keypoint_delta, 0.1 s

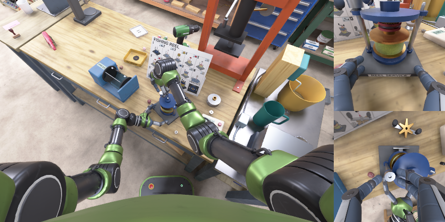R -35 761 519, 10 99 -10, 71 -14 -69, 31, tips 0 -24 145, 12 24 147, -12 24 147. L -44 868 433, 68 45 58, 62 8 -78, 109, tips 0 64 145, 12 -63 147, -12 -62 146. Base. Camera 1802, 0 89 46, 100 0 0

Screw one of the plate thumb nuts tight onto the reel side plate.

R496501496493500495523499527t500499500i500500500m500500500 L500509498497507497497505498t500500500i500501500m500499500 B500500500
